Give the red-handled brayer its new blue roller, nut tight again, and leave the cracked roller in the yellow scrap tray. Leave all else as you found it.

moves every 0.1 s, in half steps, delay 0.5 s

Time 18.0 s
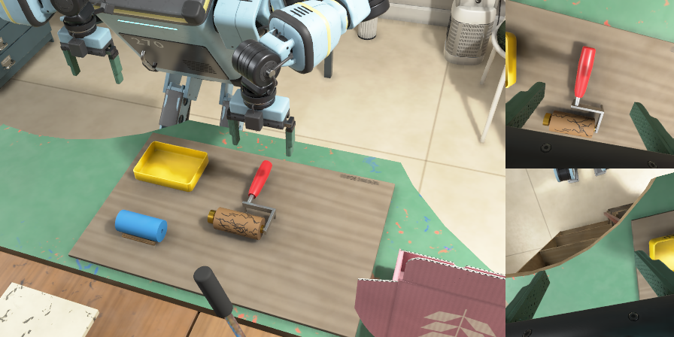C546 R393709528500600499594500465110e320665553 L491717469500600499593500465110e546661522

hold
R500494500e501508494 L500494500
R500482500e502520484 L500480500e497472506
R500466502e507518481 L500464500e495450509
R500454502498500502500e510506483 L500452500498500500500e492440511
R500448500e512494487 L500446500e492442511
R500456500e509488493 L500454500e495450507
R500462500e508484497 L500460500e495452505
R500462500e508482499 L500462500e495452505
R500462500e508482499 L500464500e495452505
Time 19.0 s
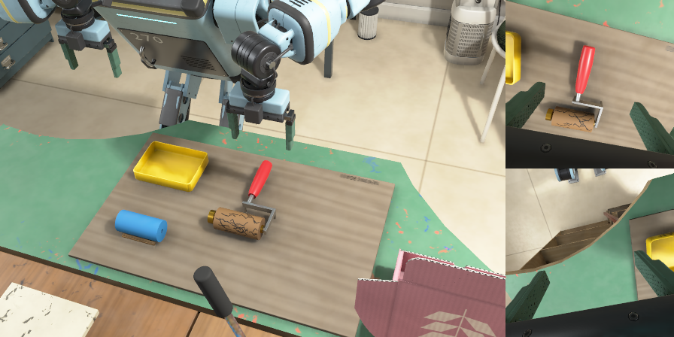C546 R393703529500600499594500465110e321668550 L491710469500600499593500464110e545655523

R500466500e508484499 L500466500e495452505
R500476500502500500500e508492501 L500476500e494454501
R498492500e506504501 L500492500502500500500e494468497
R498502498502500500500e500510500 L500504498
hold
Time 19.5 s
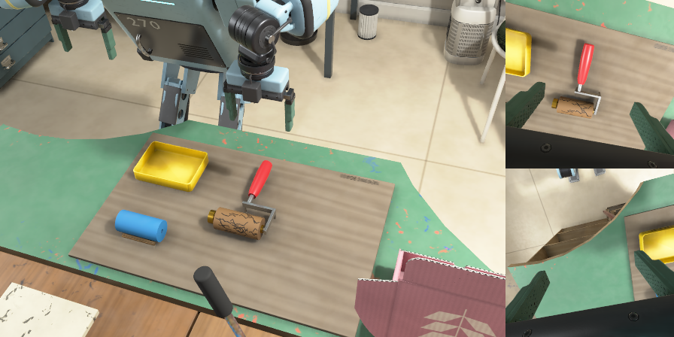C546 R393690529500600498594500465110e323664548 L491698469500600499593499464110e544640525

hold
R502496500 L500494502
hold
B500501500
B500504500
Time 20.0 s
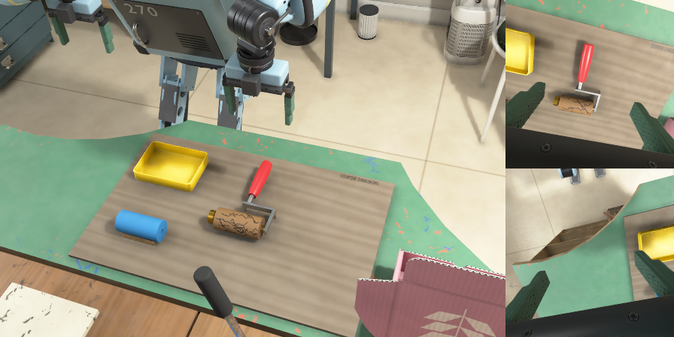C546 R393687528500600500594500465110e325663548 L491695469500600500593500465110e542631525

B500508500
B499511500
B499515500
B499518500
B500521500
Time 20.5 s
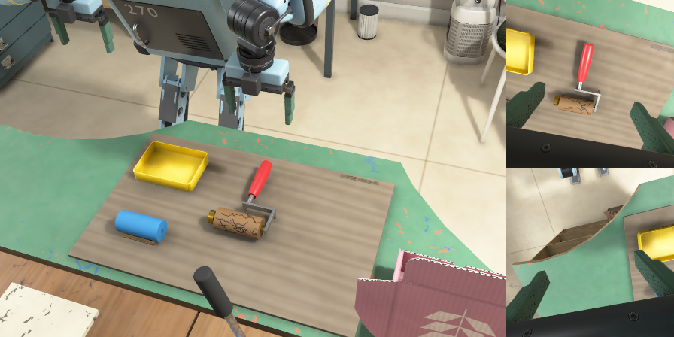C546 R393687528500600499594500465110e325663548 L491694469500600499593500465110e542631525

B499523500
B499526500
B499529500
B499531499
B499533499
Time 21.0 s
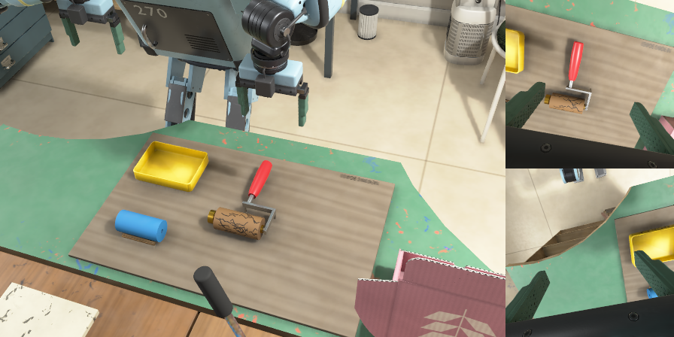C546 R401686526500600499594500465110e332663546 L498694467500600499593500464110e549631523

R500500500 B499534500
B498536500
B498537500
B499538500
B499538500
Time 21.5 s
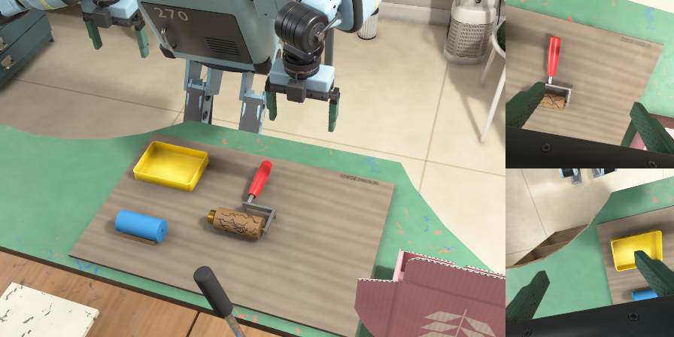C546 R416686521500600499594500465110e346663541 L513694462500600499593500464110e563631519

B499538500
B498538500
B498537499
B499536499
B499536500
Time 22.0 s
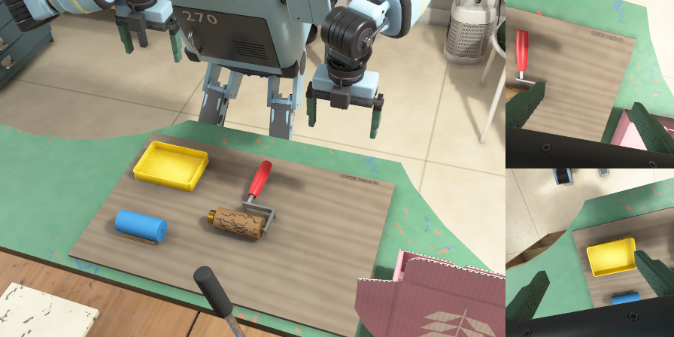C546 R435686515499600499594500465110e365663535 L533694455500600499593500464110e582631512

B499535500
B499533500
B499530500
B498528500
B499526500
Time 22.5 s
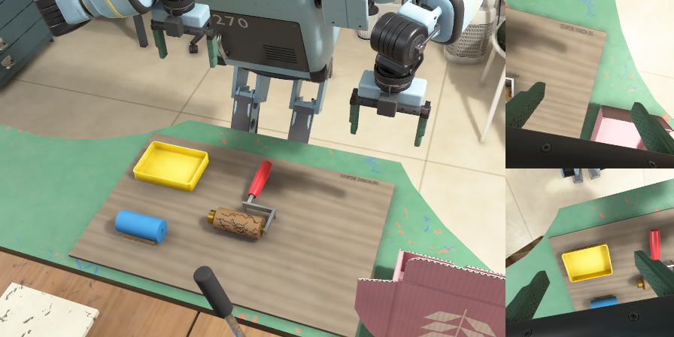C546 R455686508499600499594500465110e385663529 L552694449500600499593500464110e602631505

B499523500
B499520500
B499517499
B500514499
B500510500
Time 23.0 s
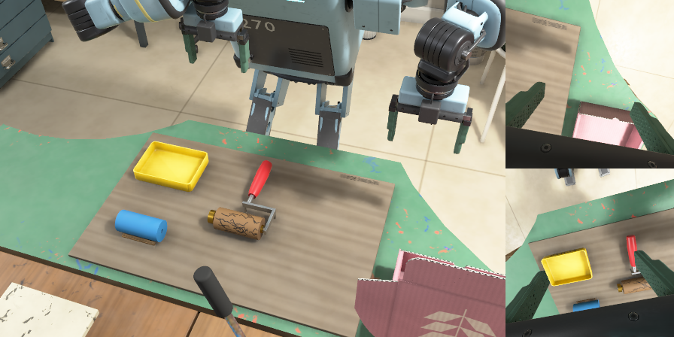C546 R471687503499600499594500465110e402663523 L568694443500600499593500464110e619631500

B500507501
B500504500
hold
hold
hold
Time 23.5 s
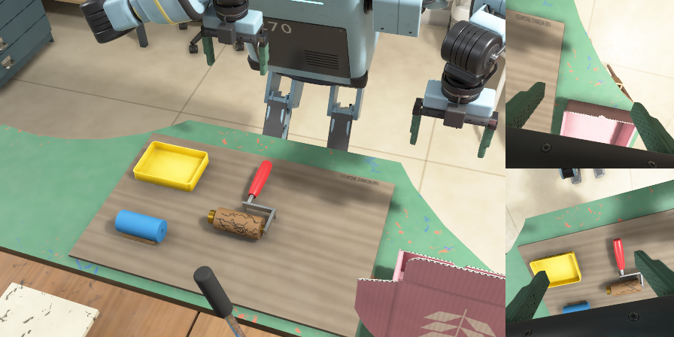C546 R480686500499600499594500465110e412663520 L577694440500600499593500464110e629631496

hold
hold
hold
L502500500
L506500501500496500500
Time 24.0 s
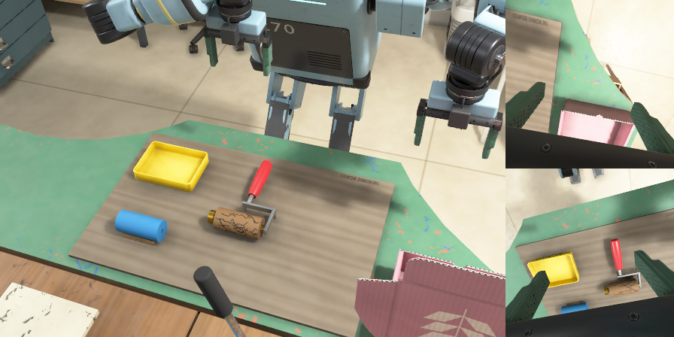C546 R481686499499600499594500465110e413663519 L579694440500600499593500464110e631631496

L512502500500494502500
L516502500500490502500
L522502501500486502500
L528504502500484502500e518506517
L532506502499482504500e520508519
L536510503499478504500e525514522
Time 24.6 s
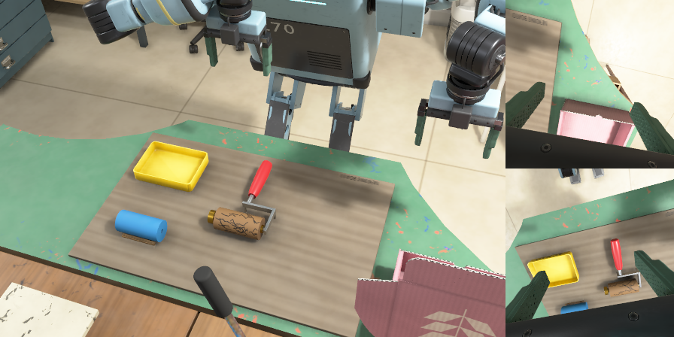C546 R481686499500600499594500465110e413663519 L579694440500600499594500465110e631631496

L540512505501476504500e527520522
L539516507503474506500e529524522
L537520507503472508500e531528524
L535524509503472508500e529532522
L533530512505472509500e529538522
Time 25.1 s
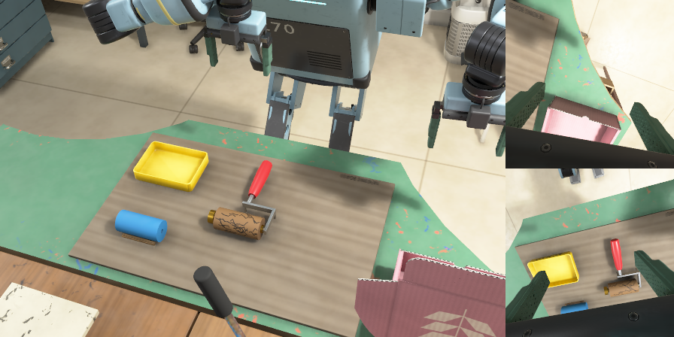C546 R481687499500600499594500465110e413663519 L586695440497600499597502478110e636634500

L528534514507470511500e529542522
L520538515509470511500e528546520
L512542514509472511500e522550513
L502548514511472511500e521556511
L490550515512474514500e517562506
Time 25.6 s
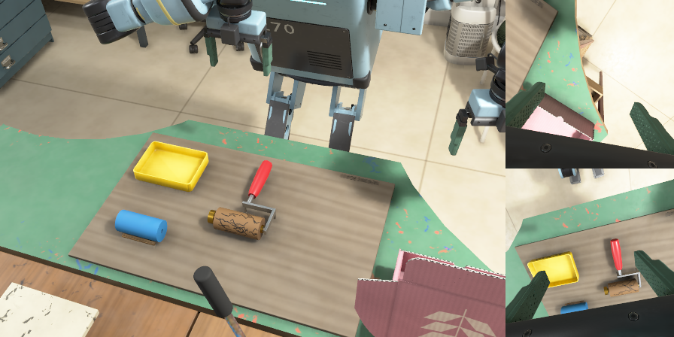C546 R482687499500600499594500465110e413663519 L596700442490600500599510503110e644641506

L480550513512476514500e512560502
L472548510513478512500e505560493
L467542508513482510500e501556490
Re500502500 L463536505511484510500e496552485
L457532504511486508500
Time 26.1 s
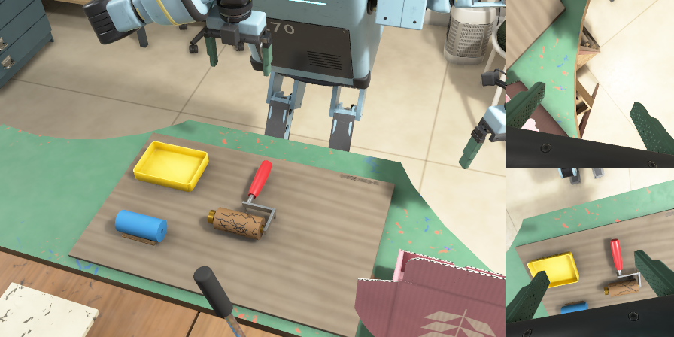C546 R482687499500600499594500465110e413663519 L601712446479598503593519532110e651655510

L452524500509490507500
L445528501511492506500e482542469
L441522500510494503500e478530465
L438514498508496501500e475526462
L436514500508496499500e471524460
